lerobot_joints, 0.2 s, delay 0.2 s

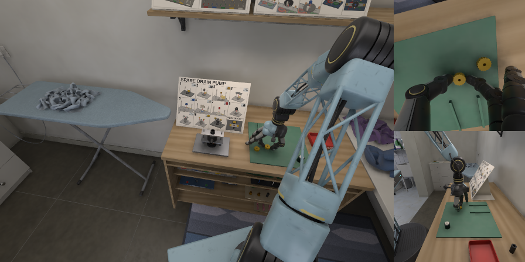R joints 47 42 16 107 -19 34 -70, 585 -365 832, 0 0 -100, 63 78 0, 27, tips 0 -26 176, 30 107 171, 0 24 178, -30 95 176. Torso joints 484. Camera 19 183 1638, 68 -17 -71, -24 -97 0
{"j1.pos": 47.1, "j2.pos": 41.7, "j3.pos": 16.0, "j4.pos": 107.1, "j5.pos": -19.2, "j6.pos": 34.1, "j7.pos": -70.0, "grip.pos": 18, "thumb_x.pos": 0.0, "thumb_y.pos": -26.3, "thumb_z.pos": 175.5, "index_x.pos": 30.3, "index_y.pos": 107.5, "index_z.pos": 170.7, "middle_x.pos": 0.0, "middle_y.pos": 24.3, "middle_z.pos": 178.1, "ring_x.pos": -30.3, "ring_y.pos": 94.6, "ring_z.pos": 176.5, "t1.pos": 484.1}

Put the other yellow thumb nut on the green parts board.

{"j1.pos": 47.9, "j2.pos": 39.4, "j3.pos": 17.0, "j4.pos": 107.0, "j5.pos": -18.3, "j6.pos": 36.5, "j7.pos": -70.7, "grip.pos": 34, "thumb_x.pos": 0.0, "thumb_y.pos": -39.5, "thumb_z.pos": 175.3, "index_x.pos": 30.3, "index_y.pos": 118.3, "index_z.pos": 162.8, "middle_x.pos": 0.0, "middle_y.pos": 37.3, "middle_z.pos": 177.7, "ring_x.pos": -30.3, "ring_y.pos": 113.8, "ring_z.pos": 165.4, "t1.pos": 484.3}
